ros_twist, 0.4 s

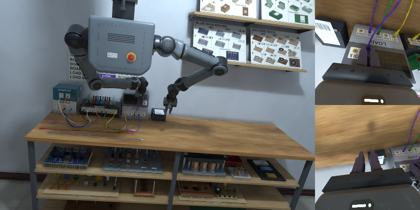R 308 -357 961, 42 -1 -91, 3 100 0, 20. L 473 -155 956, 43 -2 -90, 4 100 0, 10. Base. Camera -1287 -61 1549, 94 -12 -32, -9 -99 11

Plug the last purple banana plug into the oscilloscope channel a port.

right_twist: {linear: {x: 0.000, y: 0.000, z: 0.000}, angular: {x: 0.00, y: 0.00, z: 0.00}}
right_gripper: {position: 0.020}
left_twist: {linear: {x: 0.000, y: 0.000, z: 0.002}, angular: {x: -0.02, y: 0.01, z: 0.00}}
left_gripper: {position: 0.025}
cmd_vel: {linear: {x: -0.001, y: 0.000}, angular: {z: -0.001}}
